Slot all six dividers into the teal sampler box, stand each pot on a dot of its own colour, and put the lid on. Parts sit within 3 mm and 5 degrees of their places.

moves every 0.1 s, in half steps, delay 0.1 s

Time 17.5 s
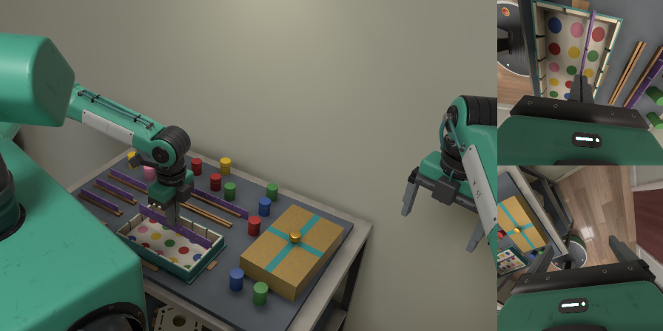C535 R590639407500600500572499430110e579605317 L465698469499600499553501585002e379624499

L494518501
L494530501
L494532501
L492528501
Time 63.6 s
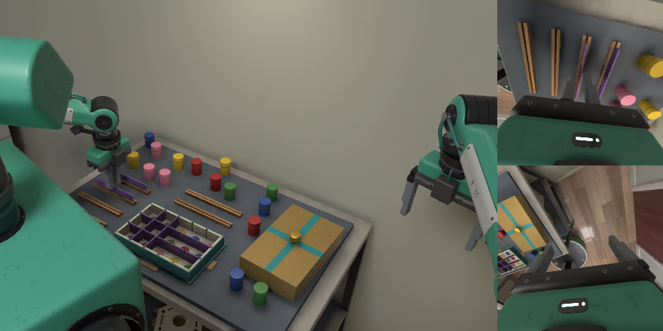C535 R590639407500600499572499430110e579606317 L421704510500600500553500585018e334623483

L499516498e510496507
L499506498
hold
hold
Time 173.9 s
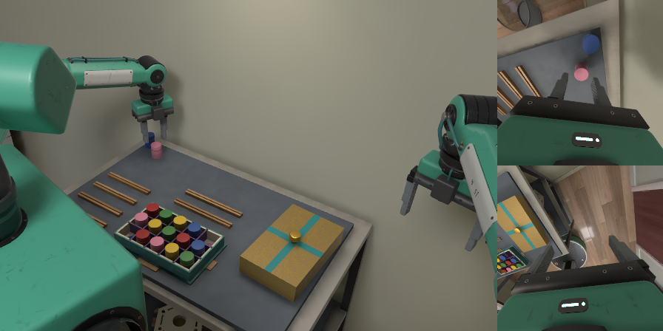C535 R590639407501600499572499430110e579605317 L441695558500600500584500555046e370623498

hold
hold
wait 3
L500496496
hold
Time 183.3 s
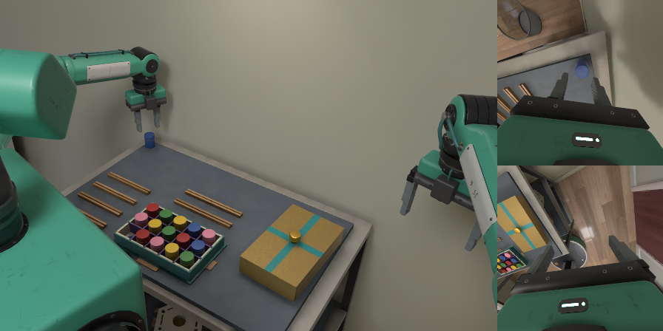C535 R590639407501600499572499430110e579607318 L434695571500600500584500554046e375625499

L500500500
hold
hold
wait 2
L500496496
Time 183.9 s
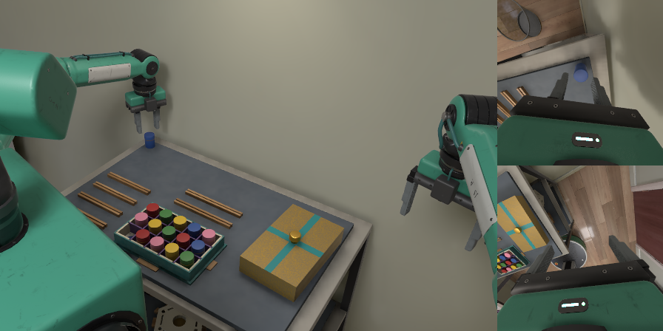C535 R590639407501600499572499430110e578607317 L434696572500600501584500554046e376625499

L502496495
L500496496
hold
hold
L503504497
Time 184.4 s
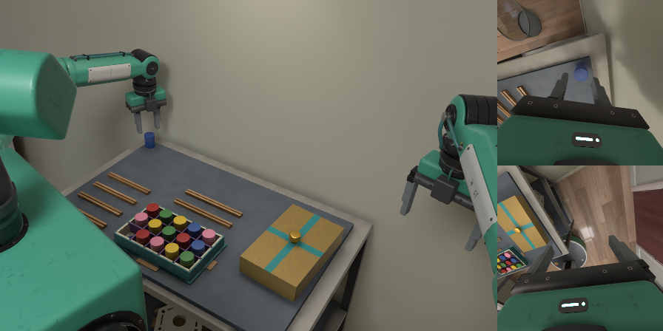C535 R590639407501600499572499430110e579607318 L434696571500600501584500555046e375625499

L505512496
L505522496
L501526497
L499522498
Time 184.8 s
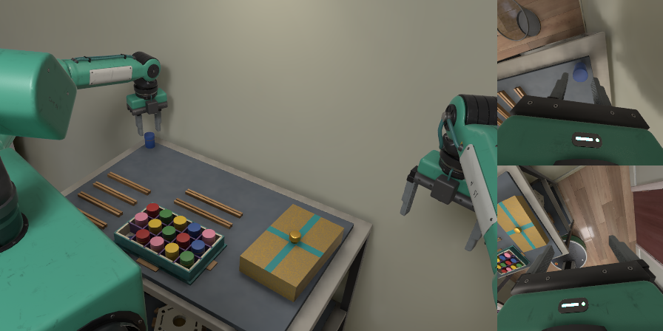C535 R590639407500600499572499430110e579607318 L435699571500600501584500555046e377627499

L499514498
hold
L500500496
hold
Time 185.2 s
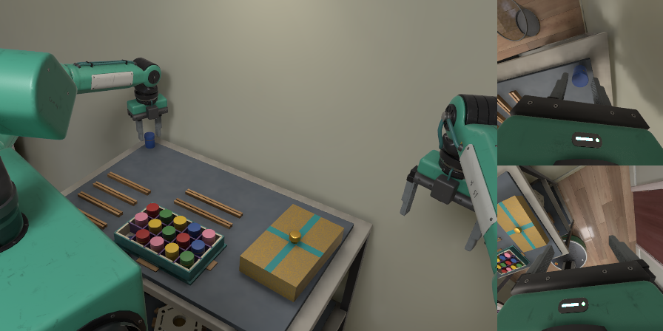C535 R590639407501600499572499430110e579607318 L435702571500600501584500555046e377628499

L499498498500498500478
hold
hold
hold
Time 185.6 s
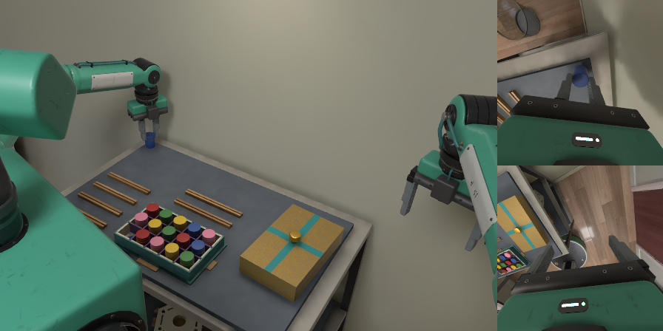C535 R590639407501600499572499430110e579607318 L435703571500600501583500555031e377628499

L500486496
L500464496
L501442487500502500490
Re500502504 L499426470500506500500e475464498
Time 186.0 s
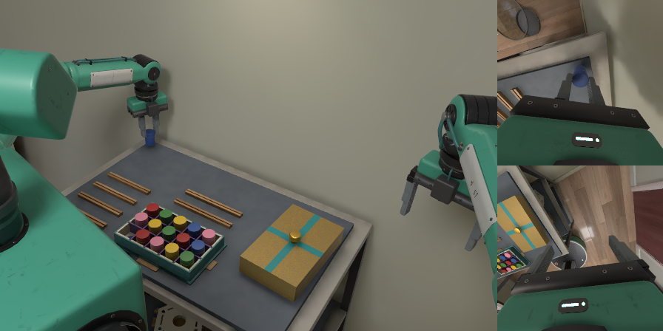C535 R590639407500600499572499430110e579607318 L435698571500600501583500555030e377627499

L501428445499508498500
L502444416499508498500
L503468395498510501500
L504486388498510501500
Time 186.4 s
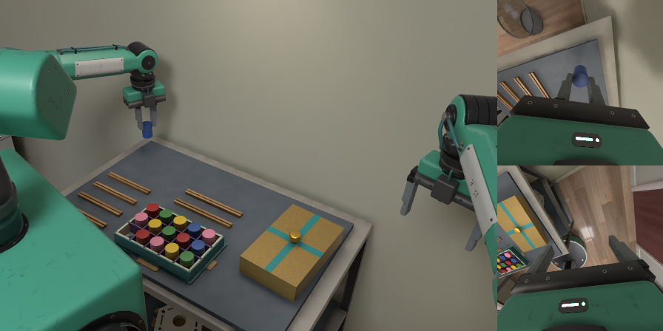C535 R590639407500600500572499430110e579607317 L436686558500600501586499550030e366620497

L505496386497510499500
L504498386497510499500
L503498385498510501500e463496486
L505498384498510501500e471498489
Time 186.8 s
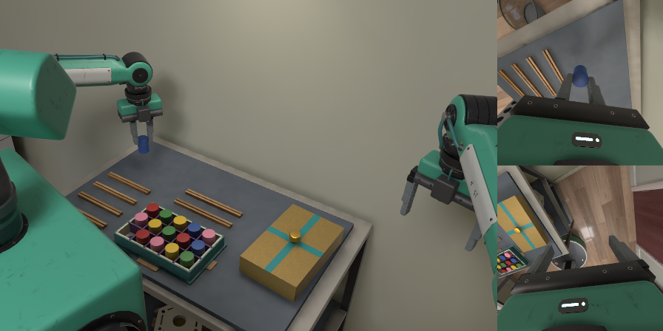C535 R590639407500600499572499430110e579607318 L437685532500600501590499543030e352620493

L505500384498510501500e475498489
L505500384497510499500
L504500386497510499500
L504498386498512501500
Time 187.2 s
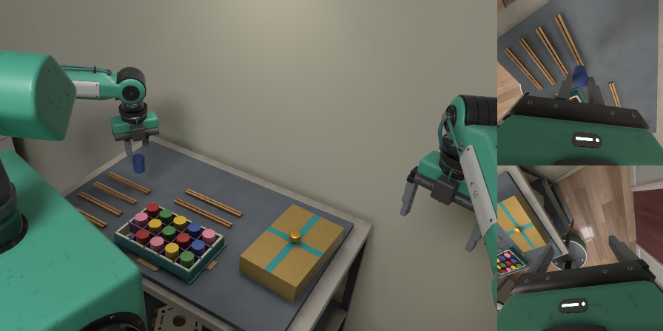C535 R590639407500600499572499430110e578607318 L438685512500600501593499537030e347620490

L503498385498512501500
L505498384500510500500
L505500386500510500500
L504500386498510501500e519494509
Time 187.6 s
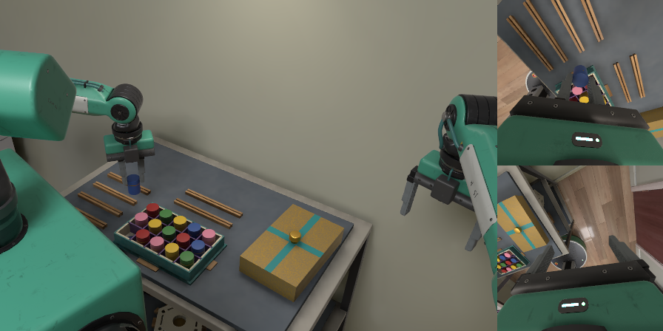C535 R590639407500600499572499430110e578607318 L439685489500600501595499530030e345620490

L504502397498510501500
L503506413498508501500
L501510438
L500512465499502498500
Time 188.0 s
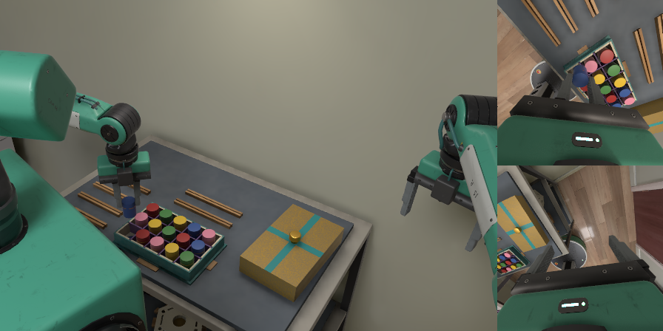C535 R590639407500600500572499430110e578607318 L440686469500600501597500524030e349620492

L501510482499502498500
hold
hold
hold
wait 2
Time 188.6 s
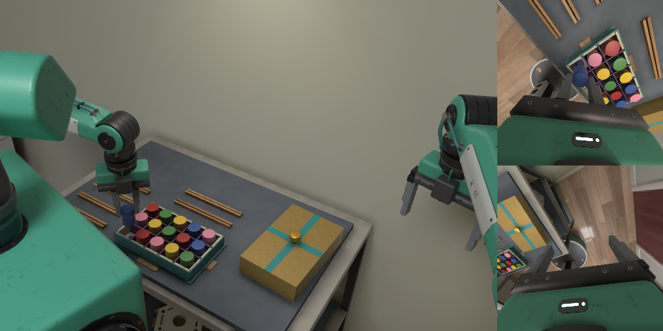C535 R590639407500600500572499430110e578607318 L440688466500600500597500523030e351621492

L498500501
hold
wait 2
L499502494
L499508492
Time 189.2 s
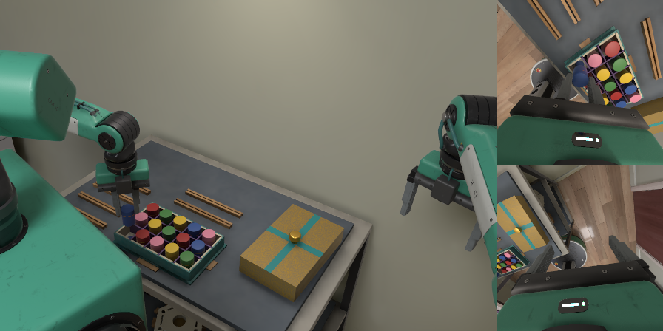C535 R590639407500600500572499430110e578607318 L440688466500600500597500523030e351621492

L499524494
L499542498
L497552499
L497550499
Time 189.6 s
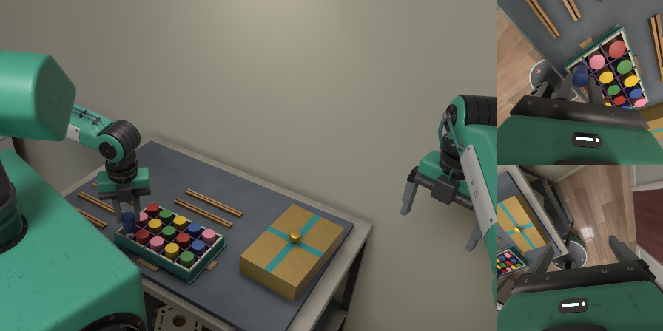C535 R590639407500600500572499430110e578607318 L440695466500600500597500523030e352623493

L499536498
L499518498500500500516
L499506498
hold
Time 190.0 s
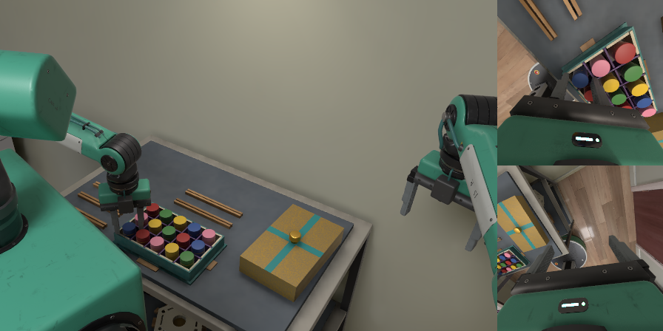C535 R590639407500600500572499430110e578607318 L440701466500600500597500523046e353625493

hold
L499492498
L501468497e503482503
L505442498
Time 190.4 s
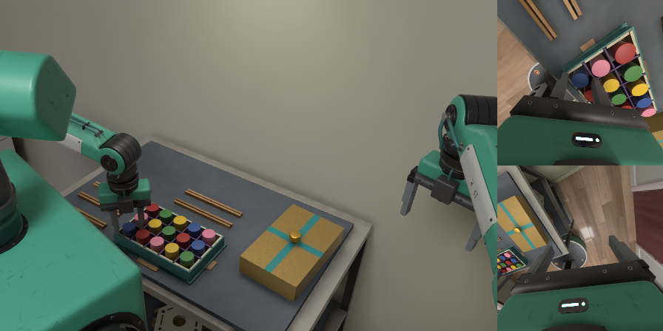C535 R590639407500600500572499430110e578607318 L440701465500600500597500523046e353625493

L527428497500494500497
L552432494501486502500
L583452493501480502500
L603474491500478500500
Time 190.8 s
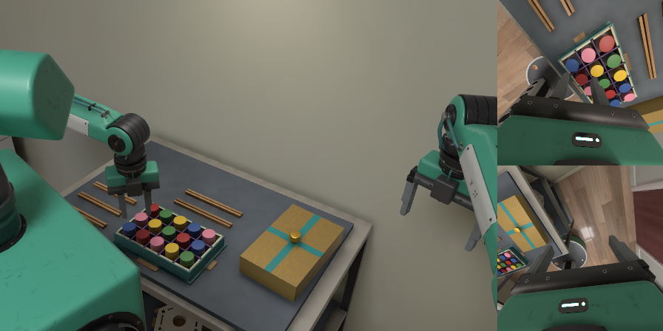C535 R590639407501600500572499430110e578607318 L447687465500600500596500529043e358620495

L611490489500478500500
L612496487502476499500e629490514
L611498487502476499500e623492506
L611498489501476497500e619496497
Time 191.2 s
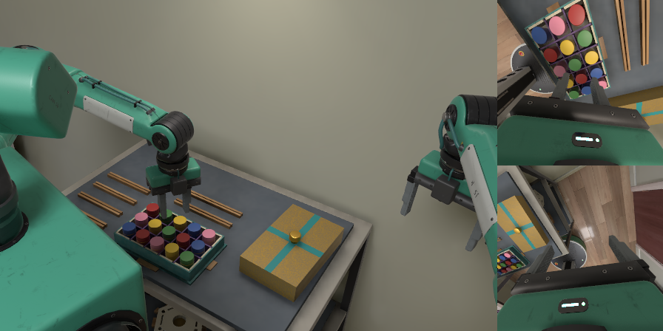C535 R590639407501600500572499430110e579606318 L474685463500600501588500547043e389617500

L612500491499478498500e614500490
L612498491499478498500
L611498489500476500500
L611498489502476499500
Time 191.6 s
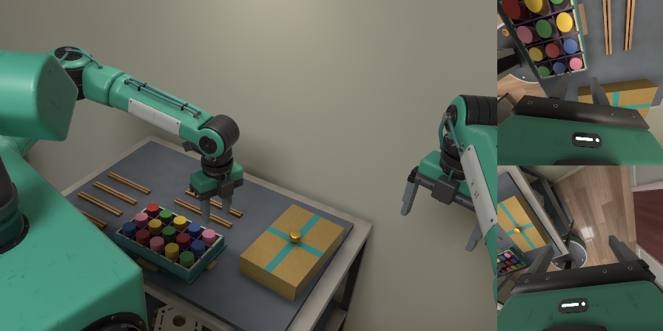C535 R590639407500600500572499430110e578607318 L494685461500600500581500559043e407617499

L611498489502476499500
L610500490501478497500
L610500492501478497500e597504456
L609500493501478497500
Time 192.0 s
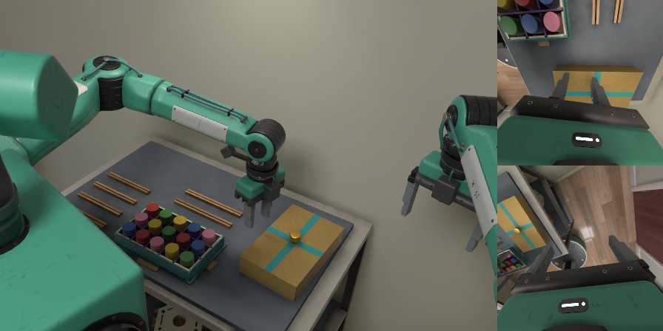C535 R590639407500600500572499430110e578607318 L518685459499600500570500572043e429619492

L593502493501480497500
L570508495501484497500
L541512499502490499500
L520512500
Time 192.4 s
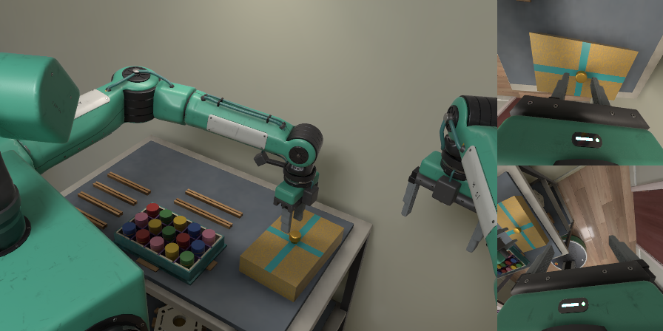C535 R590639407500600500572499430110e578607318 L537686458500600500559500581043e445620483

L506508499
L500502500499500498500
hold
hold
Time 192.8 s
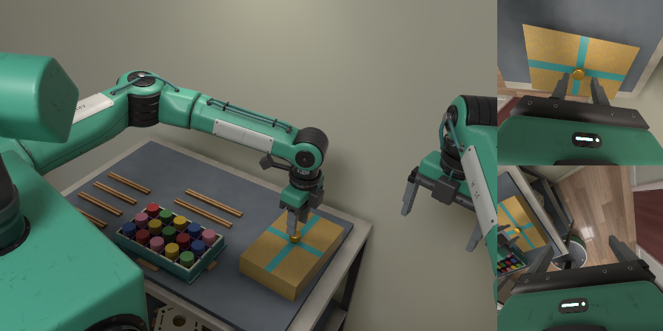C535 R590639407500600500572499430110e578607318 L538688458500600500559500581043e448621482

hold
hold
L495498502
hold
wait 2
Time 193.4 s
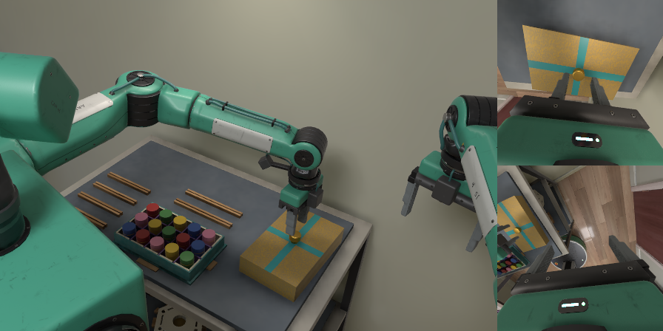C535 R590639407500600500572499430110e578607318 L538688458500600500559500581043e448621482

L495508498
L491518495
L492530497
L496534500
L496530500e505516496
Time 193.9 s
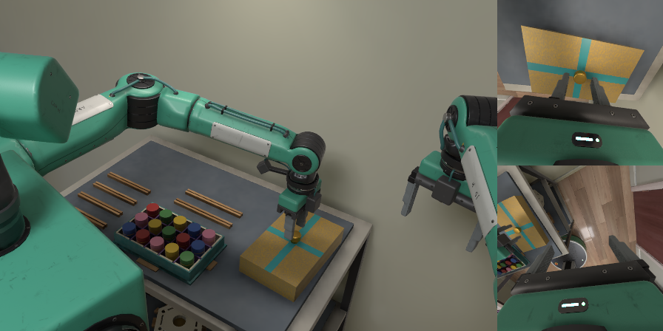C535 R590639407500600500572499430110e578607318 L537693458500600500559500581043e448625482

L497520499e503508497
hold
hold
L498494501
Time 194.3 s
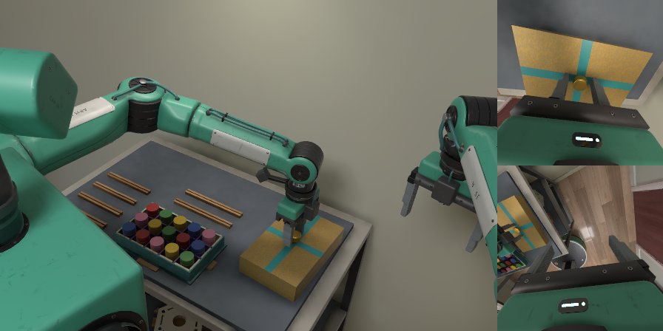C535 R590640407500600500572499430110e578607317 L537697458500600500559500581043e448625482

L496498500500500500460
L496498500500500500460
L497498499500500500469
hold
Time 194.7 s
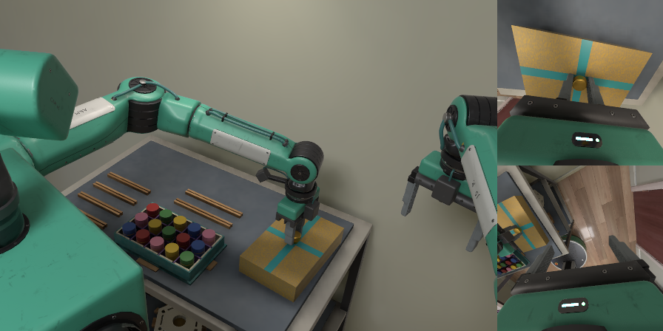C535 R590639407500600500572499430110e579607317 L537696458500600500559500581027e448625482

L497494499
L497476499
L496456500
L489442500500510500500
L478438501500522500500
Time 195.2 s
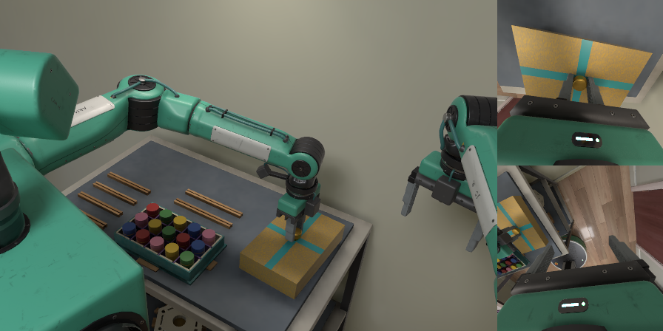C535 R590639407500600500572499430110e579607317 L537692458500600500559500581027e448623482

L462444504500532500500e471468518
Re501500506 L448452506499538498500
L435468507500540500500
L428478506500540500500
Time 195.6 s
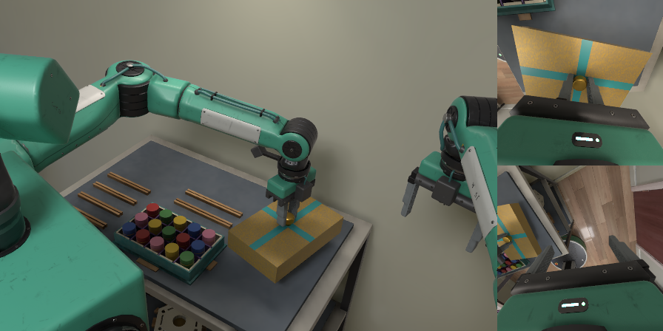C535 R590639407500600500572499430110e579606317 L529680459500600500577499564027e438615488

L426494505500540500500
L426494507498538501500
L426496507499538503500
L424498506500540500500
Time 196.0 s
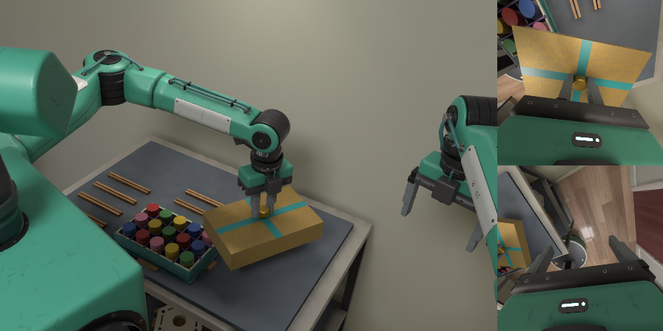C535 R590639407500600500572499430110e579606317 L514679460500600500592500540027e425615494

L424498506500540500500
L424498506500540500500
L426498507500538500500
L426498507500538500500
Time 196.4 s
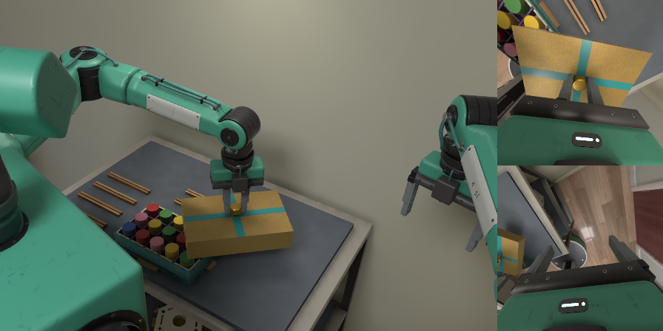C535 R590639407500600500572499430110e579606317 L501679461501600501599499515027e414615497

L426498505499540503500
L426498505499540503500
L426498505500538500500
L426498507500538500500
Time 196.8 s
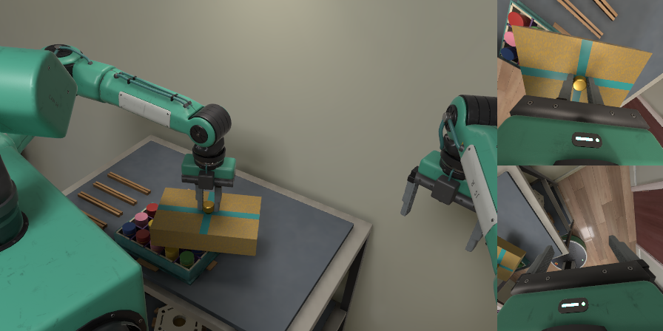C535 R590639407500600500572499430110e579606317 L484679462500600500599500483027e396617500

L426500507500540500500e428496502
L428502506500538500500
L438504504500532500500
L453506504500526500500
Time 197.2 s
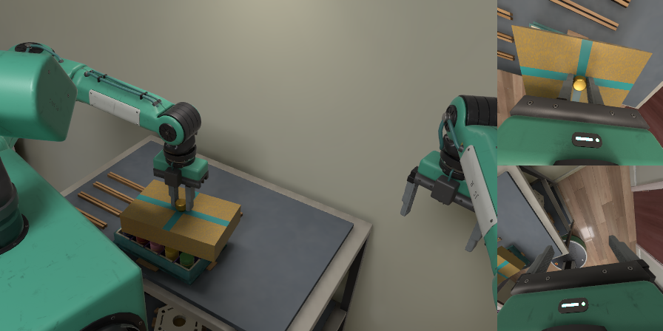C535 R590639407500600500572499430110e578607318 L470680464501600501591500459027e384616500

L472510502498516501500
L485510500
L493506499501502502500
hold
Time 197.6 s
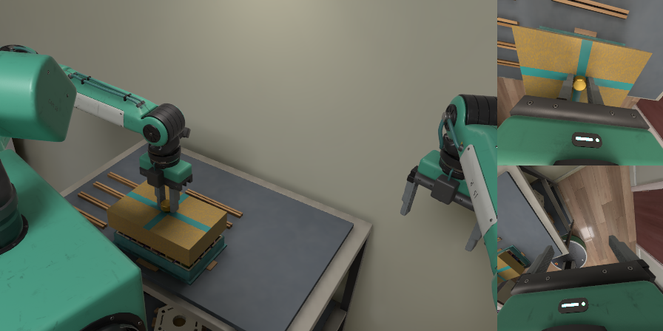C535 R590639407500600500572499430110e578607318 L464682464500600500585499448027e377618499

hold
hold
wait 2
L501498497
hold
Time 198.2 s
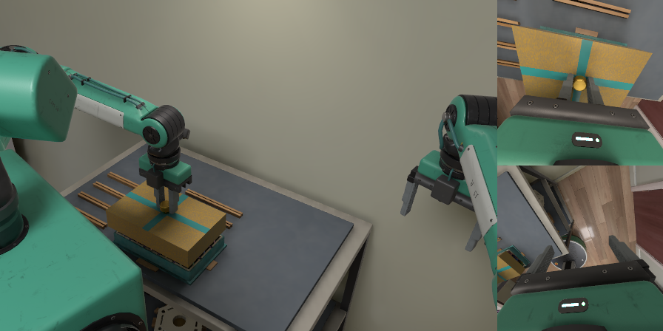C535 R590639407500600500572499430110e578607318 L463682464500600501585500447027e377618499

hold
hold
L501512502
L502526504
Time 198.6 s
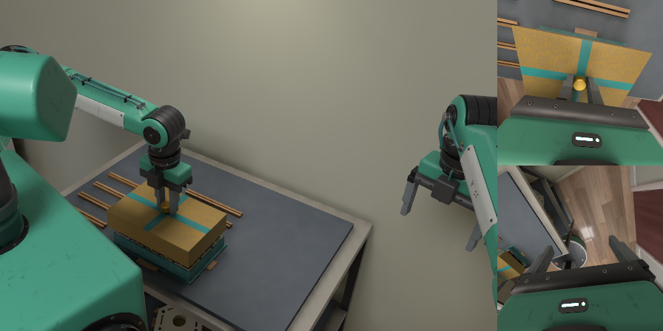C535 R590639407500600500572499430110e578607318 L464682464500600501585500447027e378618499

L502528504
L499520503
L497518499
L497518497
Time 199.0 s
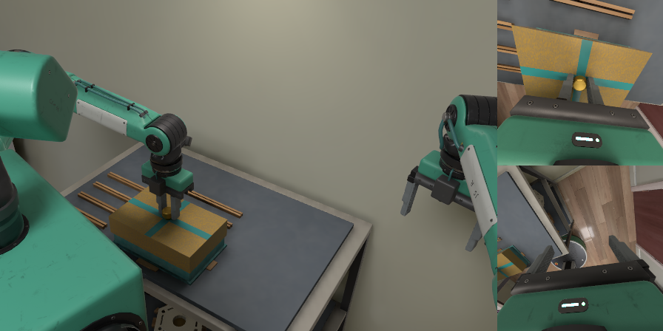C535 R590639407500600500572499430110e578607318 L464688465500600500585500447027e378621499

hold
hold
hold
hold
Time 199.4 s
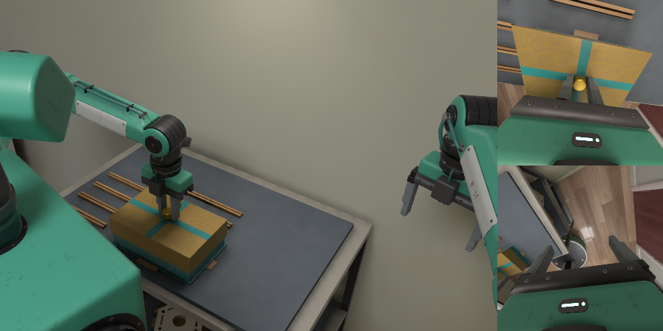C535 R590639407500600500572499430110e579607318 L464688465500600501585500447027e378621500

L498502496
L498492496
L499490494
hold
L500498496
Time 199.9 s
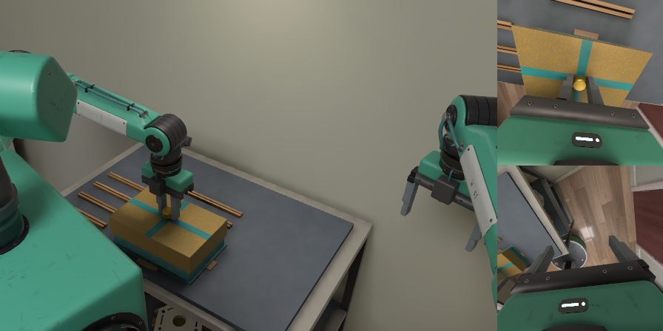C535 R590639407500600499572499430110e578607318 L464687465500600500585500447027e378621500

L499504498
L497510499
L497512499
L499508498
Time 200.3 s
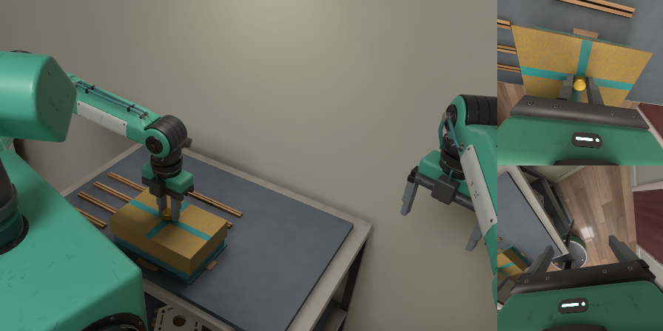C535 R590639407500600500572499430110e578607318 L464688464500600501585501447027e379621500

hold
hold
L497514499
L497530499
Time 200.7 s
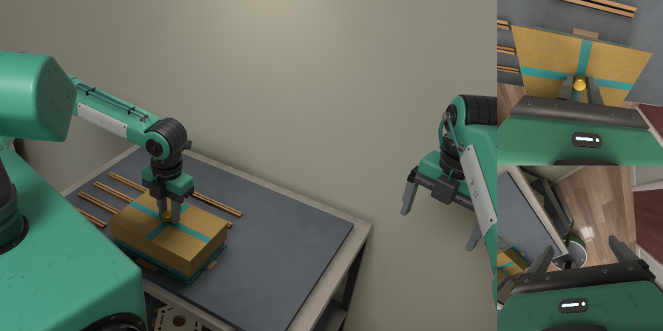C535 R590639407500600500572499430110e578607318 L464690464500600501585500447027e379622500

L497532499e505508502
L499520498
L499510498
L499506498500500500517
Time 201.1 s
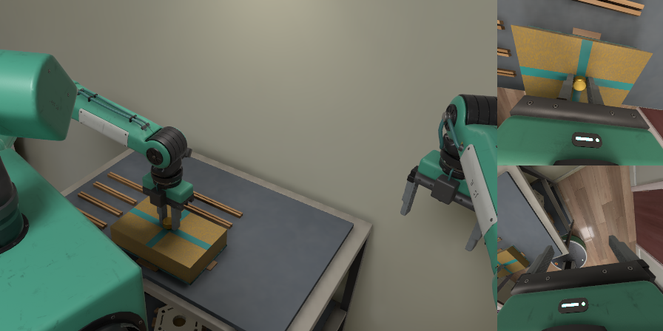C535 R590639407500600500572499430110e578607318 L464695465500600500585500447027e379623500

hold
hold
L497500499
L497494499
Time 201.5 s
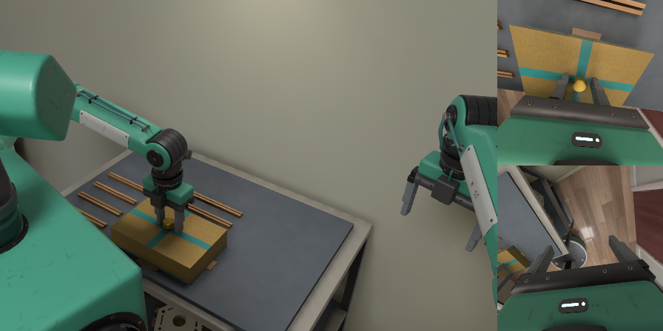C535 R590639407500600500572499430110e578607318 L464696465500600500585500447044e380624500

L497474497
L499450498502500499540
L499426498502500499540
L501410497500500500540
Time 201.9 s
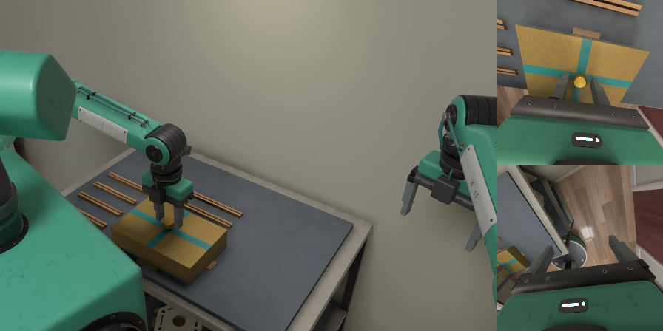C535 R590639407500600500572499430110e579607318 L464692464500600501585500448047e379622500

L499404498498500501540
L500406500500500500523e495458498
L500426500e501464497
L499450498500500500500e499474498
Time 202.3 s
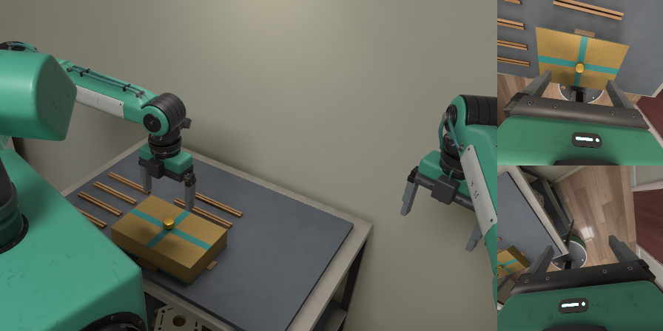C535 R590639407500600500572499430110e579607318 L464673464500600501585500447110e377614499

L499476498e500490500
hold
hold
hold
